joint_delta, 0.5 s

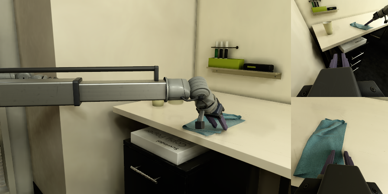R joints 35 233 233 36 -58 -54, 929 -647 760, 72 10 -69, 14 -99 0, 30. L joints -27 16 16 -1 -24 1, 629 -125 828, 82 -41 -41, -45 -89 0, 13. Torso joints 436. Camera 149 -1140 1068, 63 74 -22, 76 -65 0

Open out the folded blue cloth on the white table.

R497500500483503516497
